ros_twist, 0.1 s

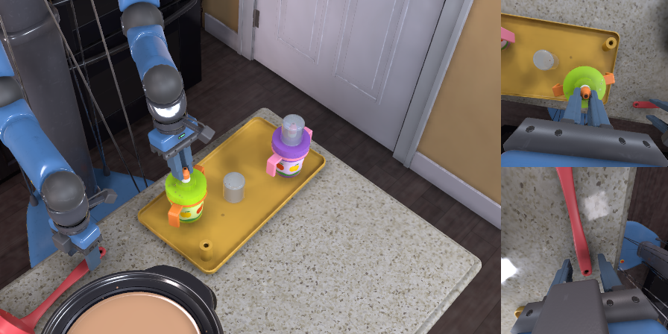R 497 -296 39, 0 0 -100, -99 -15 0, 50. L 542 -48 150, 18 0 -98, 0 -100 0, 17. Base. Camera 1183 -583 1157, -41 49 -77, 73 68 4

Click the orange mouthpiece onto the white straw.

right_twist: {linear: {x: 0.000, y: 0.000, z: 0.000}, angular: {x: 0.00, y: 0.00, z: 0.00}}
right_gripper: {position: 0.050}
left_twist: {linear: {x: 0.000, y: 0.000, z: 0.000}, angular: {x: 0.00, y: 0.00, z: 0.00}}
left_gripper: {position: 0.000}
cmd_vel: {linear: {x: 0.000, y: 0.000}, angular: {z: 0.00}}
